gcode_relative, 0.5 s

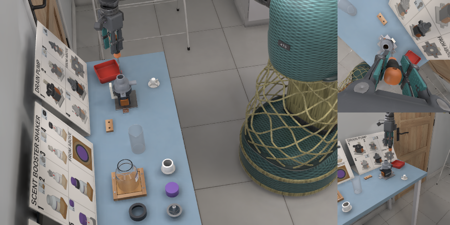R 797 -351 260, 7 -1 -100, -1 -100 1, 31. Camera 1584 916 1433, -43 -53 -73, -73 68 -6

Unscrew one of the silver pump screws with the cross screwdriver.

G91 G1 X-4.1 Y-9.0 Z0.1 A-0.7 B0.0 C-56.6 S0.3
